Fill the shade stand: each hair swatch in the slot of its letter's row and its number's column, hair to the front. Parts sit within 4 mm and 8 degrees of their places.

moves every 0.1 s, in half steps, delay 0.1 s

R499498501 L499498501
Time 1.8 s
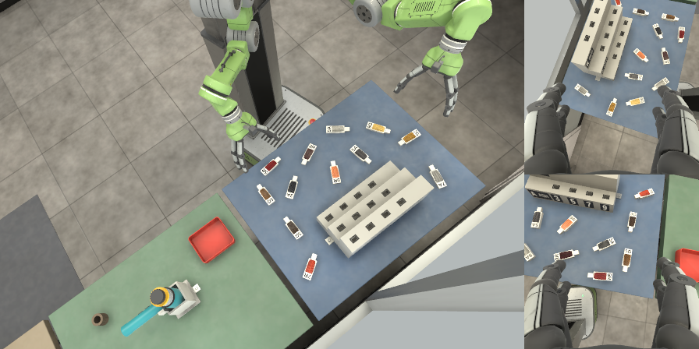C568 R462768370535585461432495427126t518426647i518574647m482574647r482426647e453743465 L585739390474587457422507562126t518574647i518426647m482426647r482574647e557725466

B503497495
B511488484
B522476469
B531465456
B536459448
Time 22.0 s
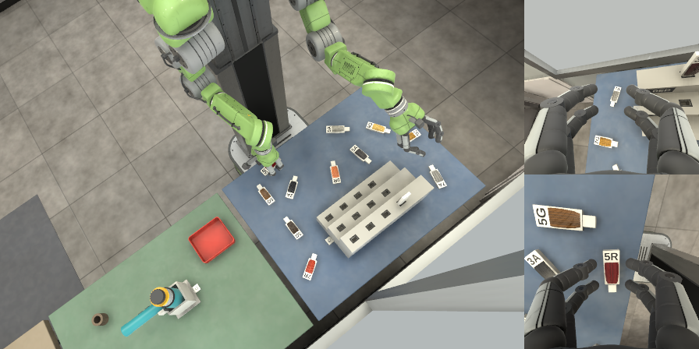C568 R466807373500600500433500574039t518472646i518528647m482528647r482472647e414752430 L588760364560567457424532443040t518528646i518472646m482472646r482528646e519749455

R497524500i500495500m500495500r500505500
R500520500t500504500i500495500m500495500r500505500
R500516500t500504500i500495500m500495500r500505500
R500508500t500504500i500495500m500495500r500505500
Rt500504500i500495500m500495500r500505500
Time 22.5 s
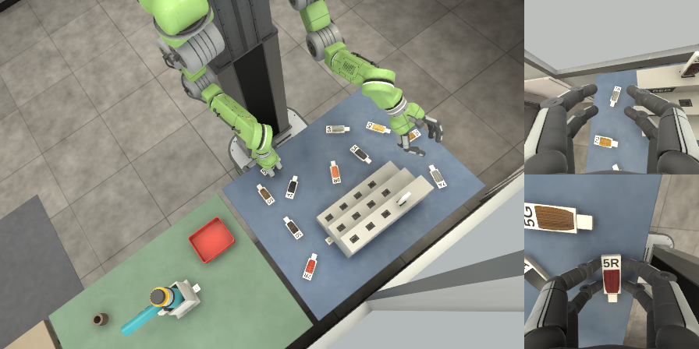C568 R465811373500600500433500574026t518479646i518521647m482522647r482479647e414752431 L588760364560567456424532443040t518528646i518472646m482472646r482528646e519749455

Rt500501500i500498499m500498499r500502499
Rt500507498i500488496m500488496r500512496
Rt500514494i500479491m500479491r500521491
Rt500518492i500474488m500473488r500527488
Ri500475489m500475489
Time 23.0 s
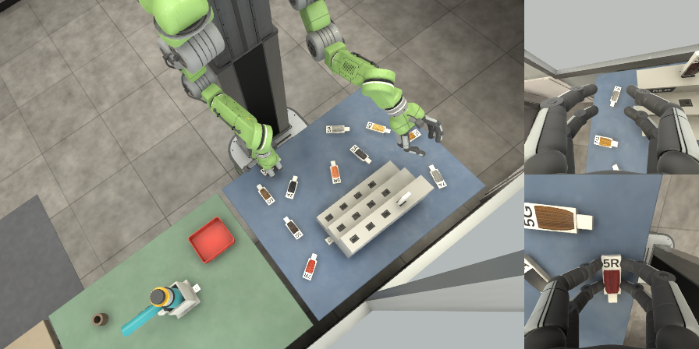C568 R466812373501600500433501574022t518481646i518519646m482520646r482481646e414752431 L588760364560567457424532443040t518528646i518472646m482472646r482528646e520749455

R500494500499498501500
R504484499496496501500r500525489
R516470494489492500500
R527460488482488501500
R535456484476484503500
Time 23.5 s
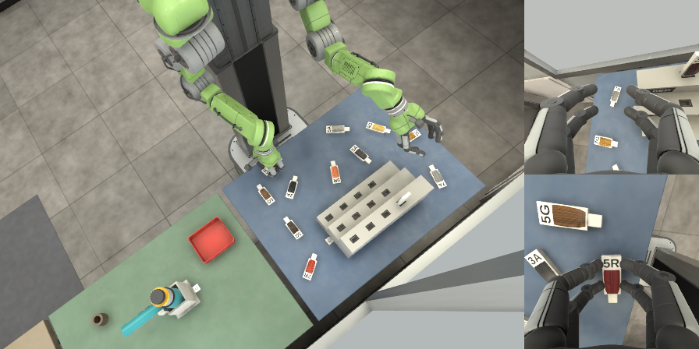C568 R469806371500600492429506570022t518481646i518519646m482520646r482481646e412752428 L588760364560567457424532443040t518528646i518472646m482472646r482528646e520749455

R540458482470482503500
R548464478467480503500
R553472472467480503500
R561474468469478504500
R565474467469478504500 L499500501
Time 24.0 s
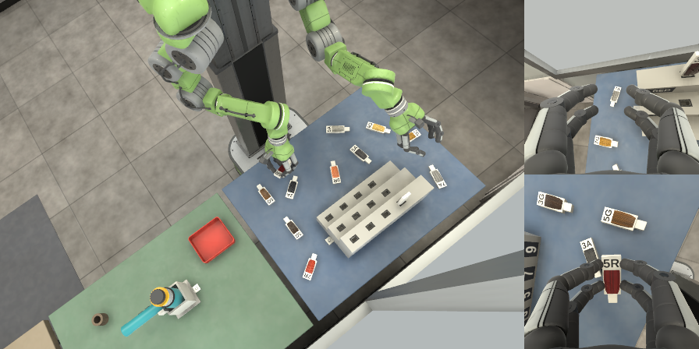C568 R482797364500593464417520553022t518481646i518519646m482520646r482481646e413754418 L588760364560567457424532443040t518528646i518472646m482472646r482528646e519749455

R568470464467478503500
R568470464469480502500
R566468466469480502500
R562466467467478503500
R561468468467478503500
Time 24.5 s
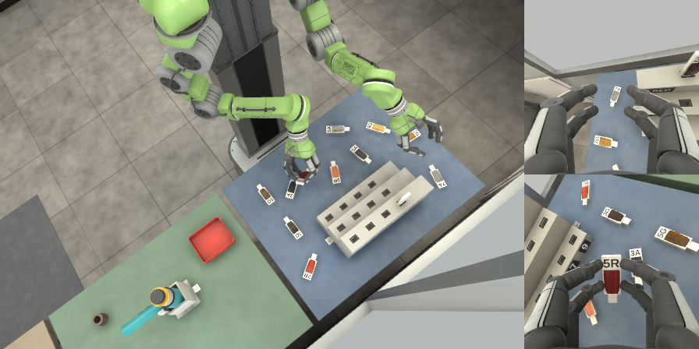C568 R500789353507580440409529528022t518481646i518519646m482520646r482481646e423756411 L588760364560567457424532443040t518528646i518472646m482472646r482528646e519749455

R561470468467478503500
R559470467467478503500
R558470468467478503500
R558472468469478502500
R558474468469478502500
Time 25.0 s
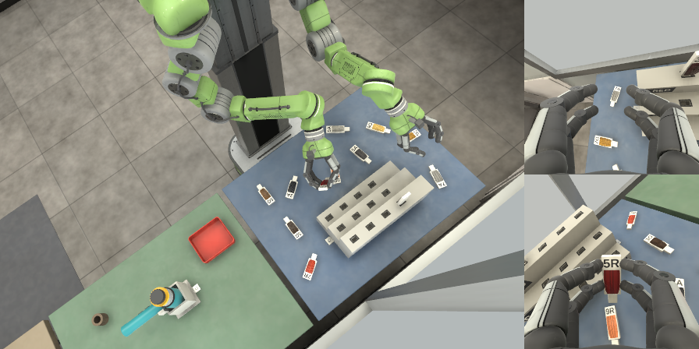C568 R517781344518560422405530501022t518481646i518519646m482520646r482481646e431758409 L588760364560567457424532443040t518528646i518472646m482472646r482528646e519749455

R558474468467478503500
R558472468467478503500
R558472465469478502500 L499498501
R561472463469478502500
R564472463467478503500
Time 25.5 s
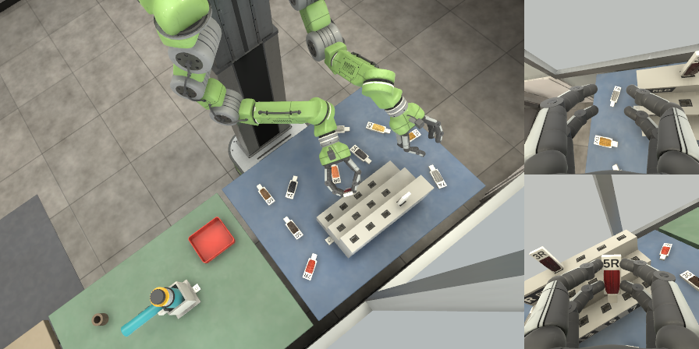C568 R533773334533536413406523474022t518481646i518519646m482520646r482481646e438759407 L588760364560567457424532443040t518528646i518472646m482472646r482528646e519749455

R565470461467478503500
R562474459467478503500
R558478460469478502500
R549484465469478502500
R541488470469478502500
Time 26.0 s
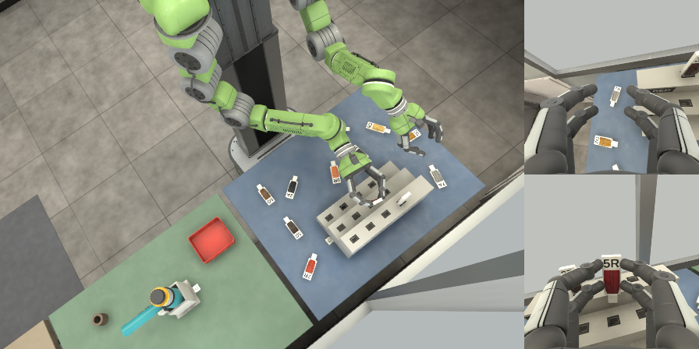C568 R551766324549512414413510452022t518481646i518519646m482520646r482481646e447760404 L588760364560567457424532443040t518528646i518472646m482472646r482528646e519749455

R529494478473480503500
R519500485480484502500
R509504492489492500500
R500504497
R497502500
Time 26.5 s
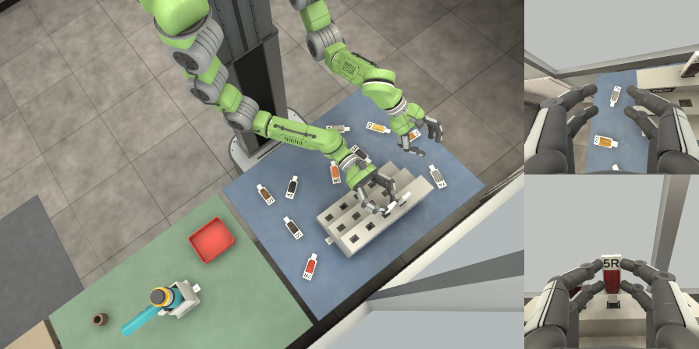C568 R556766320558500419419500442022t518481646i518519646m482520646r482481646e449761402 L588760364560567457424532443040t518528646i518472646m482472646r482528646e519749455

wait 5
R497498500
hold
hold
hold
R497504500499498501500
R499508499
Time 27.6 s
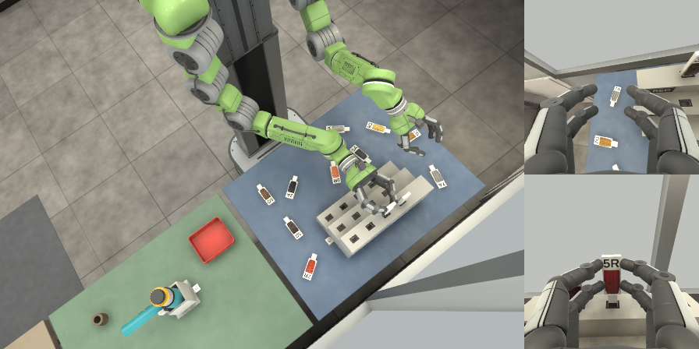C568 R556766320558500419419500442022t518481646i518519646m482520646r482481646e449761402 L588760364560567457424532443040t518528646i518472646m482472646r482528646e519749455

R497510500
R499510501
R499514501
R499514501
R499512501
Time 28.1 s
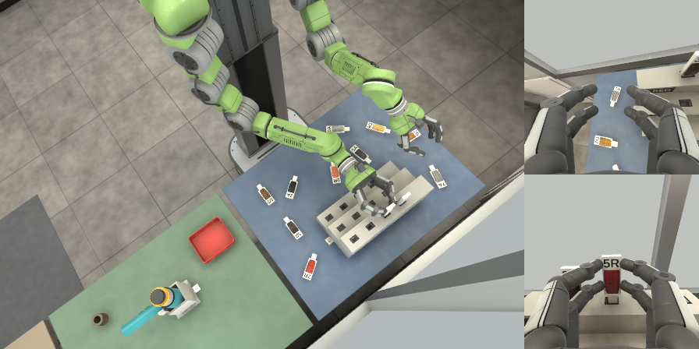C568 R556769320559499419419500441022t518481646i518519646m482519646r482481646e449762402 L588760364560567457424532443040t518528646i518472646m482472646r482528646e519749455

R499508501
hold
hold
hold
R497504500t500509497i500487496m500487496r500513496
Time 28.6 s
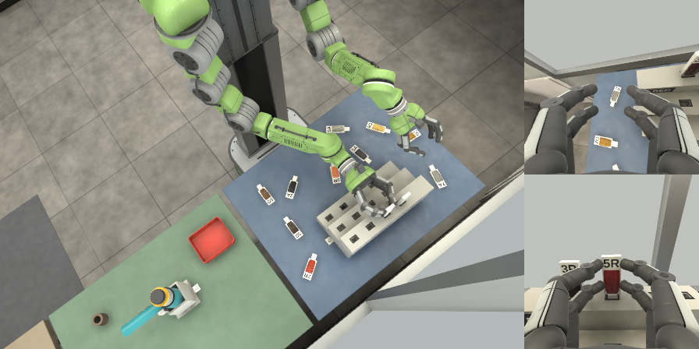C568 R556771320559500419419500441022t518481646i518519646m482519646r482481646e449762402 L588760364560567457424532443040t518528646i518472646m482472646r482528646e519749455

R497510500t500499500i500499500m500499500r500501500
R497512500i500501500m500501500r500499500
R499508501t500499500i500501500m500502500r500499500
Rt500499500i500502500m500502500r500499500
R497500503t500498500i500502500m500502500r500498500 L496500501501502499500
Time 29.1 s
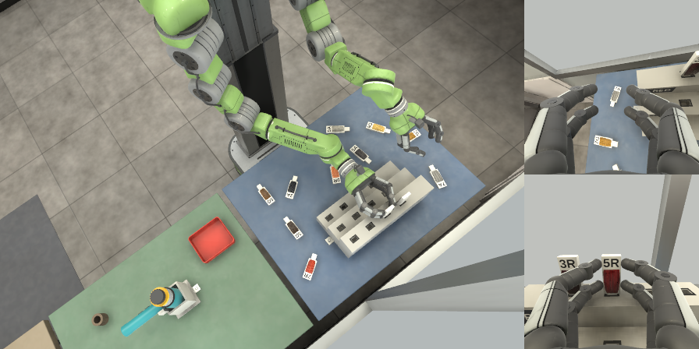C568 R556774320559500419419500441027t519479646i518522646m482522646r482479647e449762402 L588760364560567457424532443040t518528646i518472646m482472646r482528646e519749455

R493494507t500494500i500507500m500506500r500493500 L482508501507504502500
R487490512t500494500i500506500 L463518499515506508500
R471486513503506497500 L449526498521508514500
R454482507509514495500 L438532498523510516500
R439484493516522494500 L426538500525510518500
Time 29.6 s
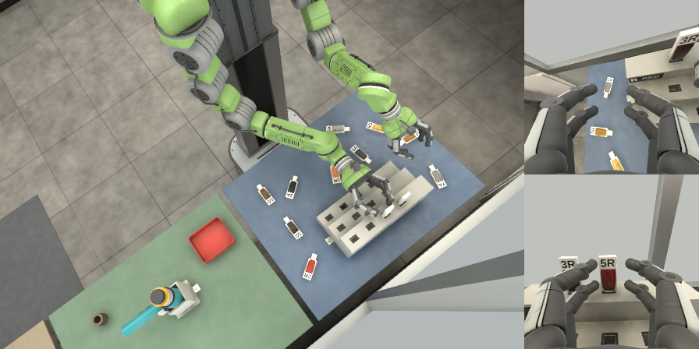C568 R550771322555501416416503445040t518472646i518528646m482528646r482472647e445762404 L578766364552577463418533453040t518528646i518472646m482472646r482528646e519747453

R431486479520528492500 L418542500526512519500
R425492463523532492500 L409550499527512521500
R421498447523532492500t500499500m500501500 L407552499526512522500
R418504437522528491500 L404552499525512524500
R415506432519526491500 L405552498523514525500
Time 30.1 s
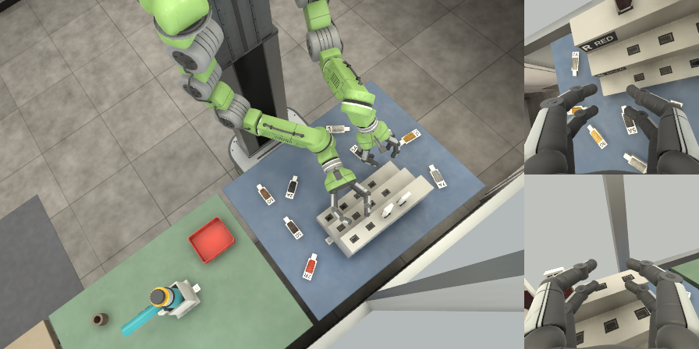C568 R530770311533516407406518470041t518471646i518528646m482528646r482472647e441761405 L554780364533592479409526469040t518528646i518472646m482472646r482528646e518744449

R415514426520526489500 L405556498522514526500
R419516425522524488500 L409560499522514526500
R425524425526524487500 L419564498522514526500
R429530427527522485500 L431566496519514526500
R435538432530520486500 L444560495515512525500
